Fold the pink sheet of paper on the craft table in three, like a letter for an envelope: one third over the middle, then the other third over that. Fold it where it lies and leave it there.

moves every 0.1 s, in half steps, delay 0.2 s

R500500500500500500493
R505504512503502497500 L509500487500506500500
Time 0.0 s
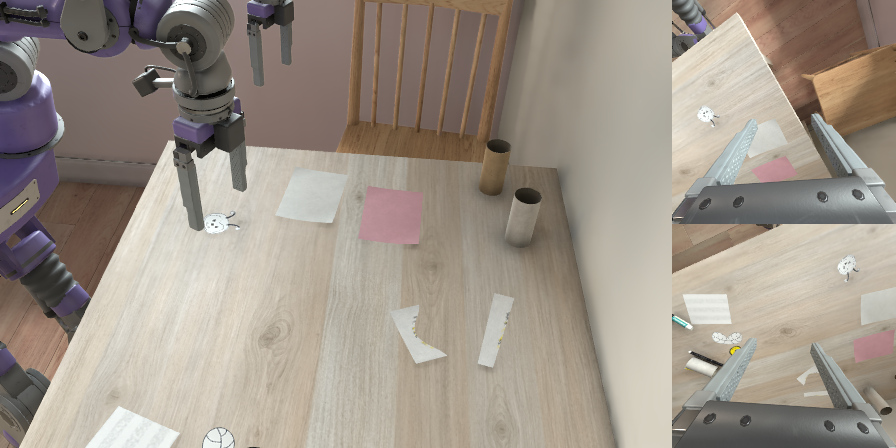C541 R466647425500600500550500587080e363583441 L475665541500600500550500587080e379568524

R512512535508504491482 L524500468500512500494
R520522558515506486500 L539502444500522500500
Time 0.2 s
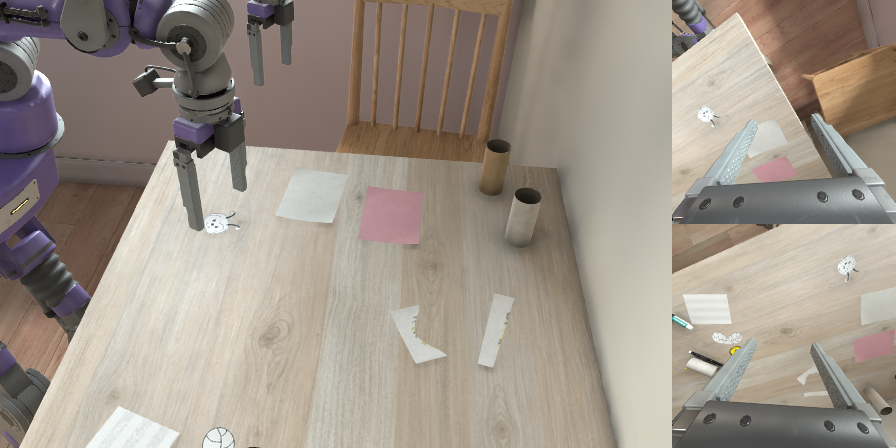C541 R466647425500600500550500586080e363583441 L475665541500600500550500586080e379568524

R528532576519510482487 L552502426500530500490
R535536584521512479500 L560504414500534500500
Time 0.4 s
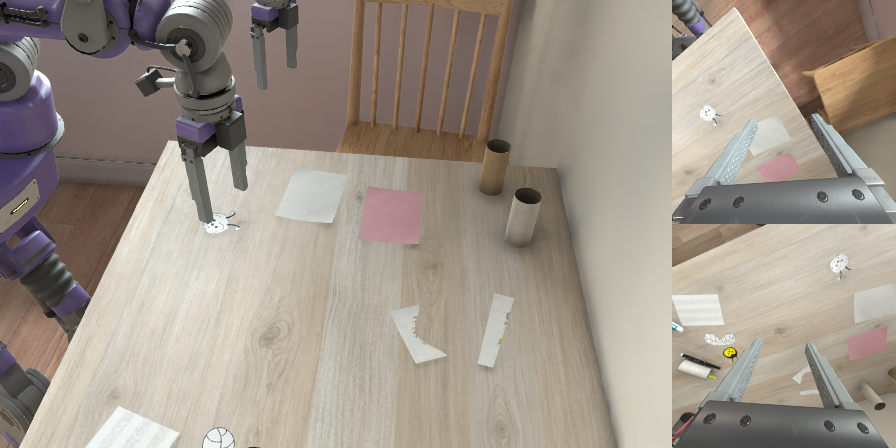C541 R468649430504600504552495585062e362582441 L478665537500600500555500583074e380569524

R536538589521512479488 L563506411500536500496
R537540587523512480500 L563508411500536500500
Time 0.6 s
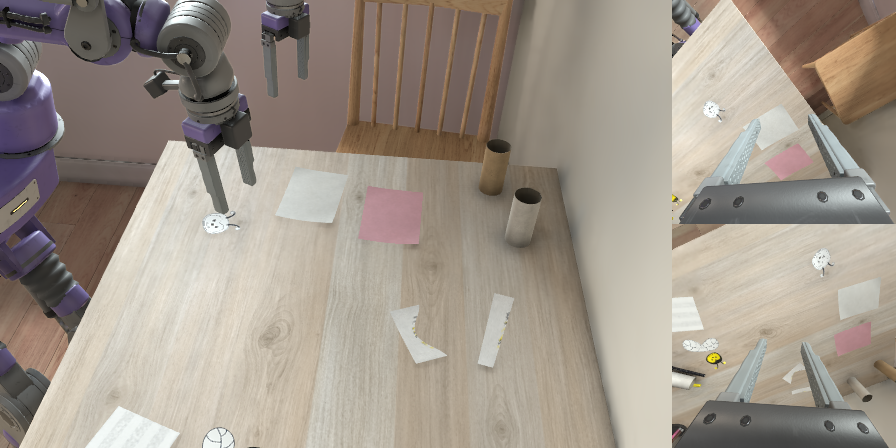C541 R471653438511599511554485583050e361581442 L484665528500600500565500576070e384570523

R540540587524512479487 L563512411499534499496
R541542583523512477500 L562514413499534499500
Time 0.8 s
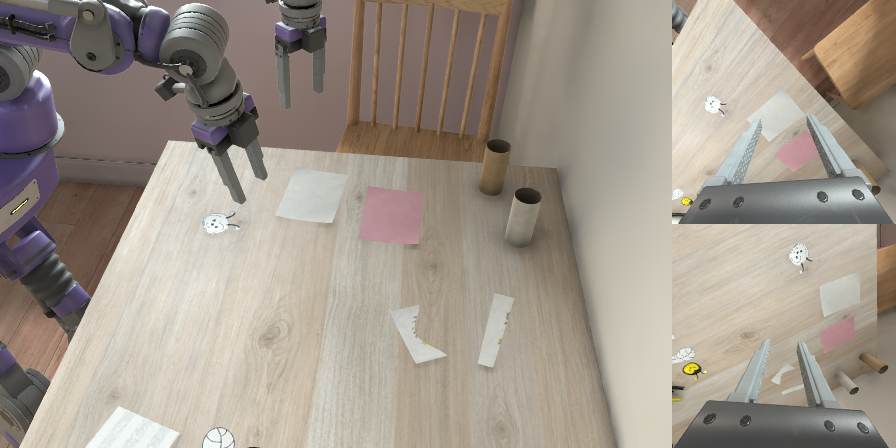C541 R475657448519596518556474579038e360580443 L490666519500600501575500567066e390572522

R543542581523510477488 L563516414499536499496
R544544580521510479500 L563522414500536500500
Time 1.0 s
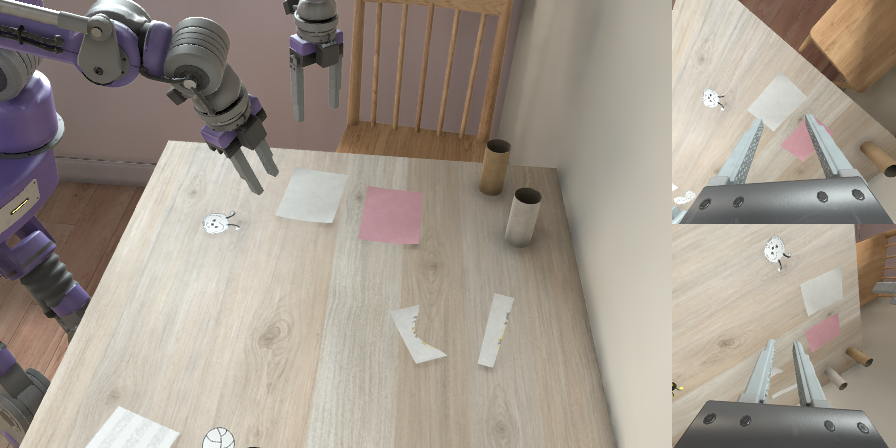C541 R479661457528593525557463573025e360580444 L497668509500600500582500557062e396575520

R548546578521512479492 L562526416500536500500
R550550577521512479500 L559532416499534499500
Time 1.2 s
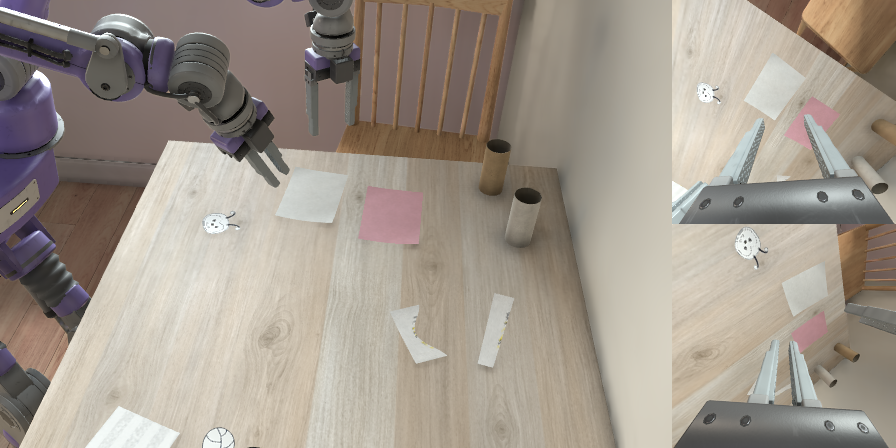C541 R484666465536588531557453568013e361581446 L504669500500600500589500545058e403580517

R549550574523512477495 L558538417499534499500
R551552569523512477500 L556548422499536499500
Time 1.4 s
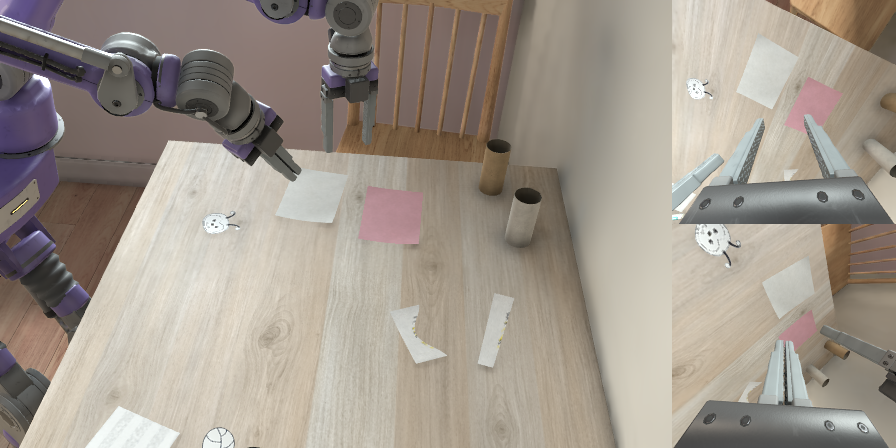C541 R488670472542584534556446563002e364582447 L509671493499600501593500536058e410585514

R555552568521512479500 L551558428499536499497
R557554565521510479500 L545572438500534500500
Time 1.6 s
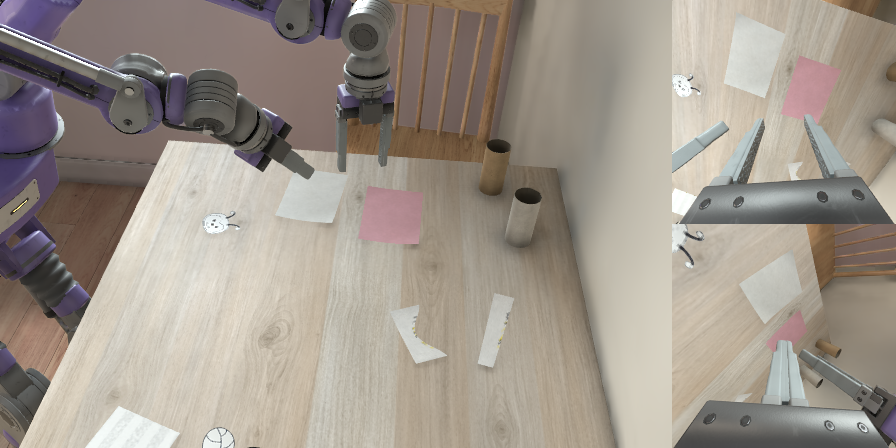C541 R494677482553575540553434554000e368585449 L516677483500600500598500521058e416592510

R559556560523510477500 L537584450500534500500
R561560555523512477500 L525584466499530499500
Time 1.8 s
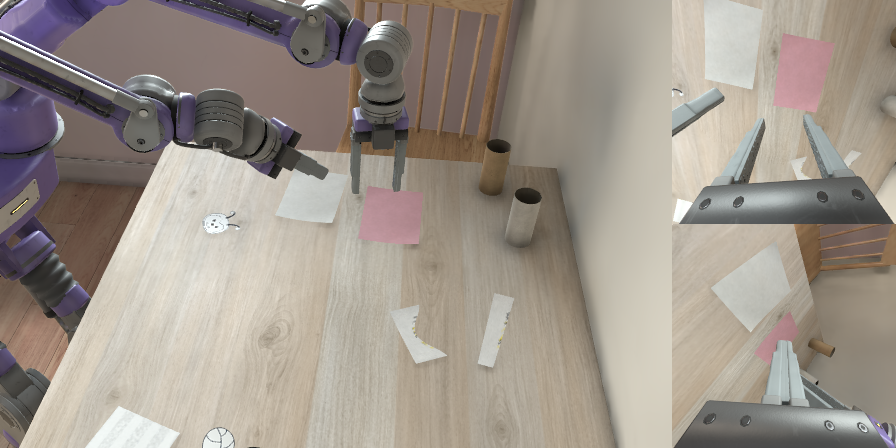C541 R499681487558569542551428548000e373590451 L520681477500600500599500511056e422600507

R562560553521512479500 L513572482499524499500
R555554546519510482500 L504546493500516500500
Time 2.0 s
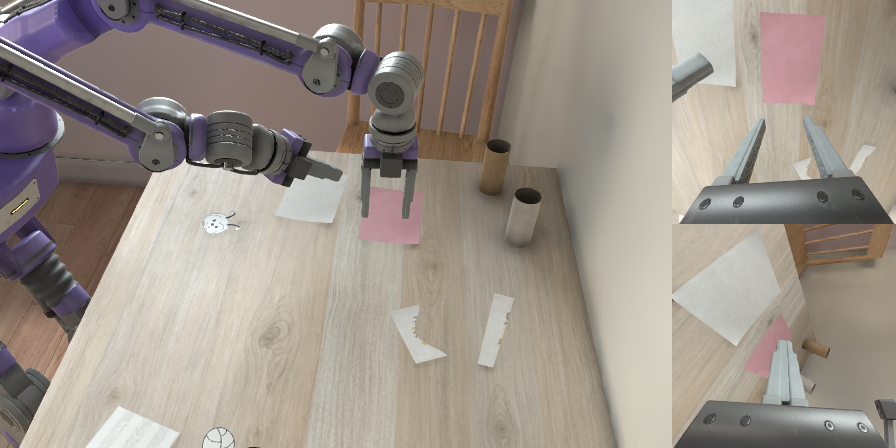C541 R507688495567558546545419537000e379596453 L525693470500600500600500495055e428609503

R544544534516508485500 L501518499
R528528520511506491500 L500502500
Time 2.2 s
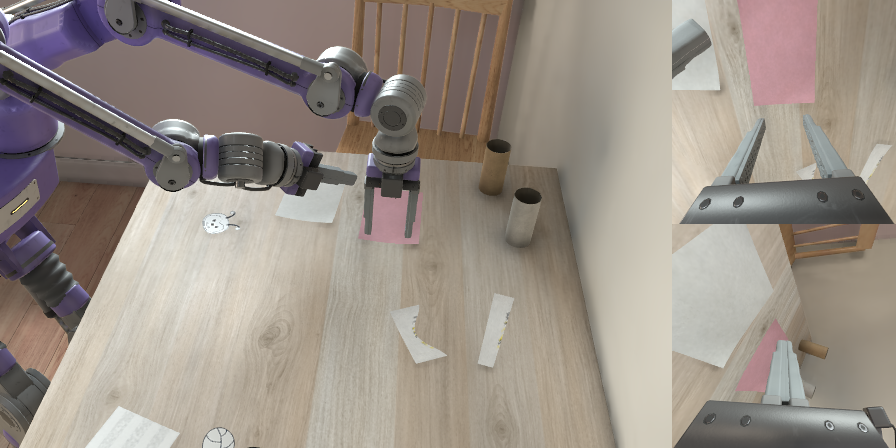C541 R513695501573550547540413529000e385605456 L526700469500600500599500487055e430614502

hold
hold
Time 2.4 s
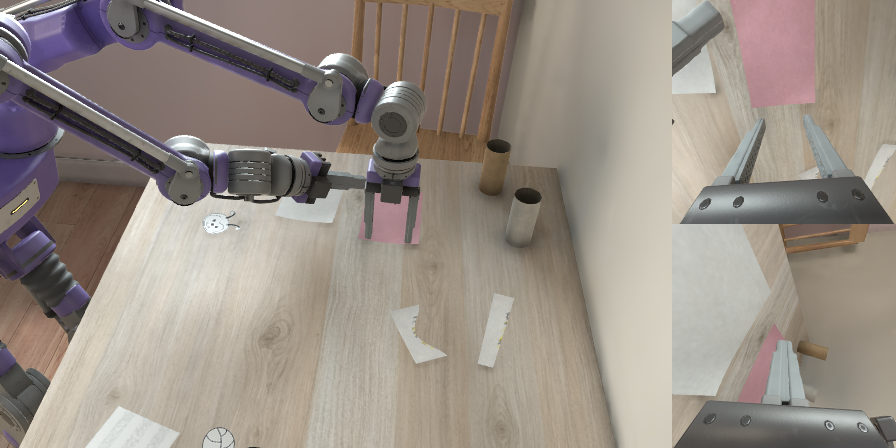C541 R518699504577543548537410523000e389612458 L526701469500600500599500486055e430616502

hold
R501502501 L500502500
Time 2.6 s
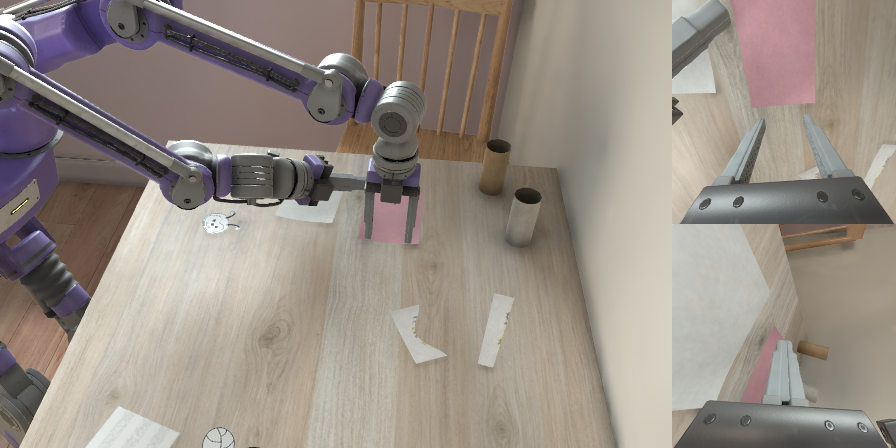C541 R518700504577542547536409522000e390615459 L526701469500600500599500486055e430616502

R507510504 L499510501
R510518507 L500518503
R509520505 L500520503499502499500
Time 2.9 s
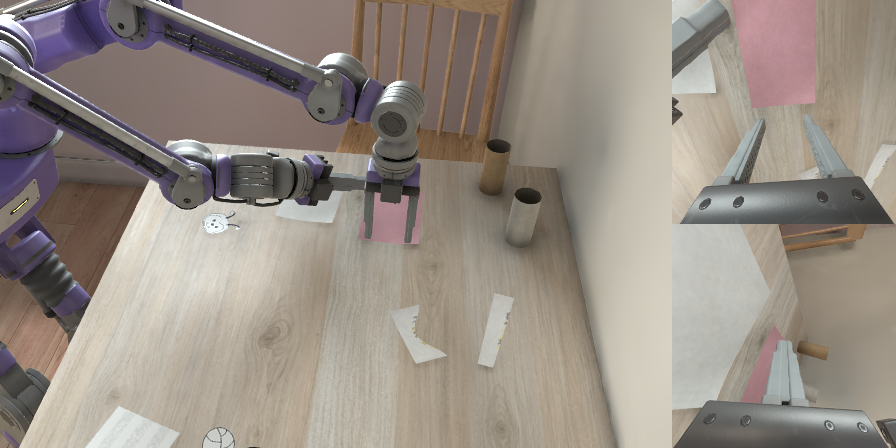C541 R518700504577542547536409522000e390615459 L526701469500600500599500486055e430615502

R503516503 L500518503497502500500
R500512500 L500512503
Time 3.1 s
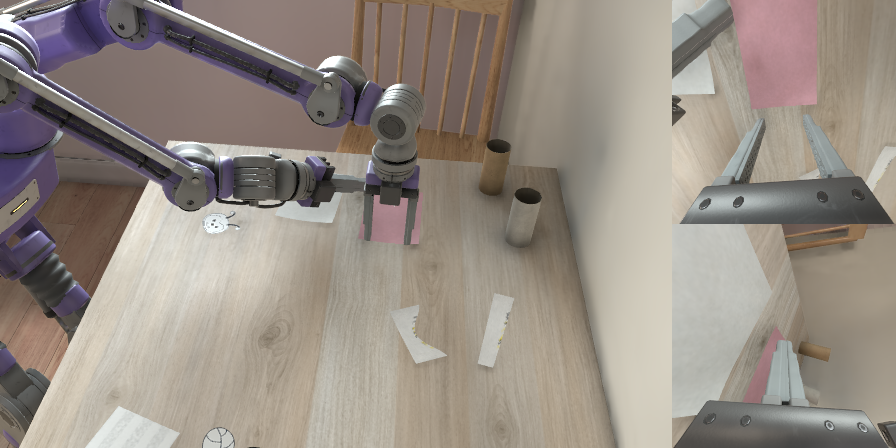C541 R519701505577542547536409522000e391617459 L526702469500600500599500486055e431616502

R499510499 L500510503
R500510500
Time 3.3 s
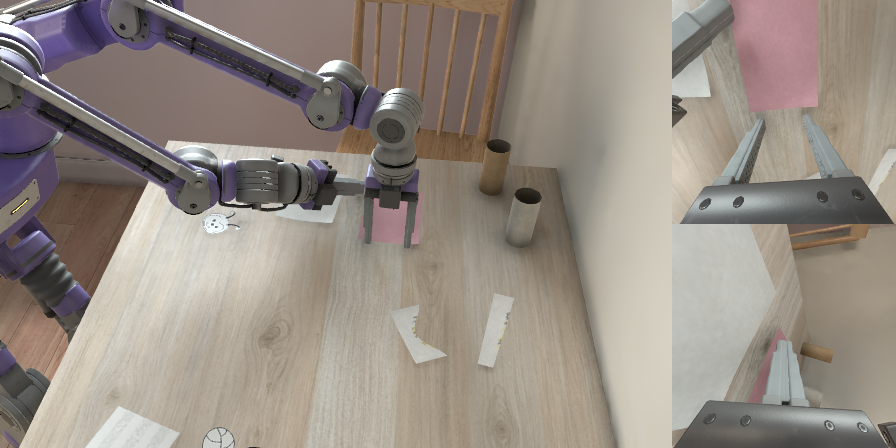C541 R520703505577542548536409522000e392619459 L526705469500600499599500485055e431616502

R500510500
hold
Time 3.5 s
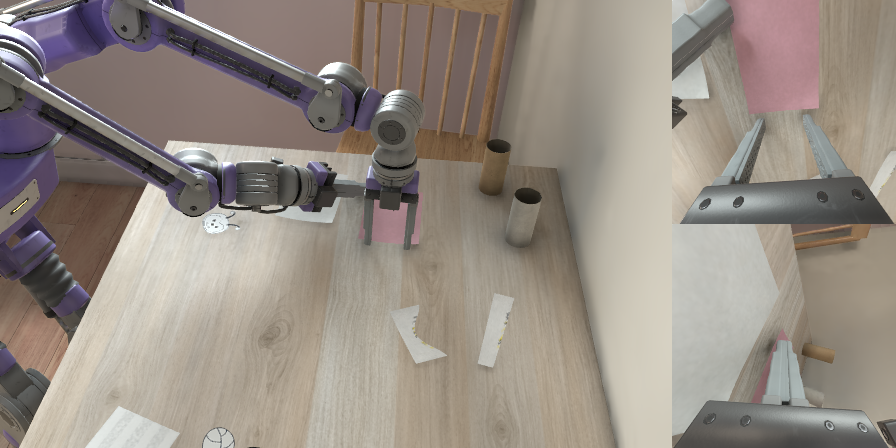C541 R520704505577542547536409522000e392619459 L526705469500600499599500485055e431617502

hold
R500508500
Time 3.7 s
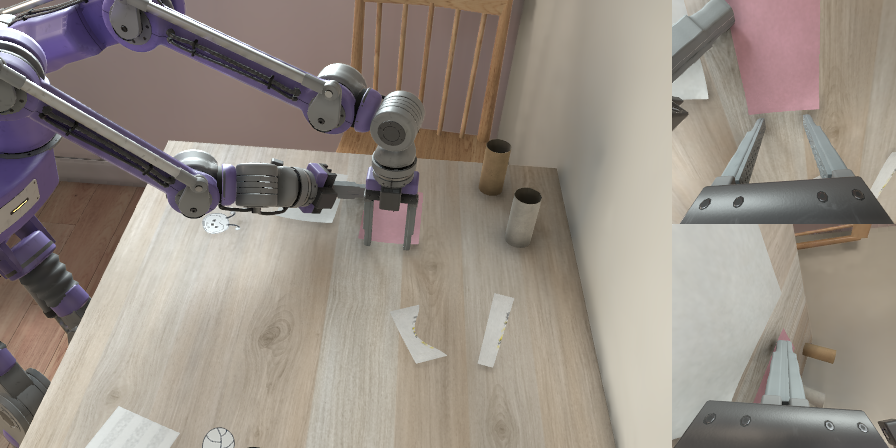C541 R520705505577542547536409522000e392620460 L526706470500600499599500485055e431617502

hold
hold
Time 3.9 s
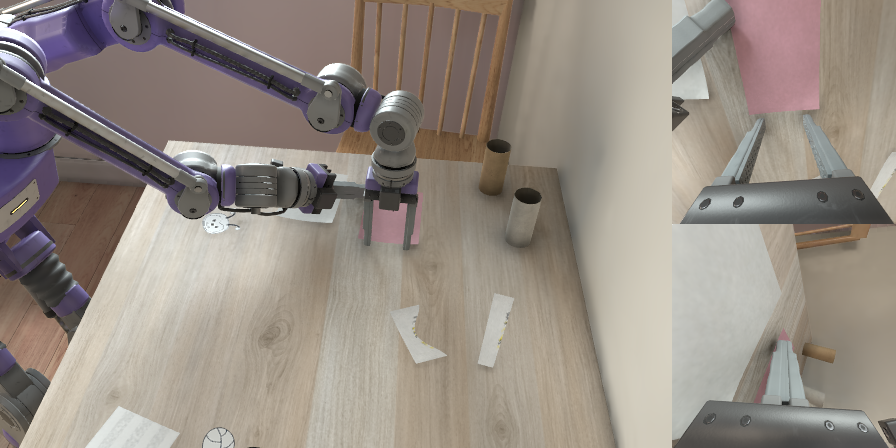C541 R520705505578542547536409522000e393620460 L526706470500600499599500485055e431617502

L500506500
L500510500
L501512501
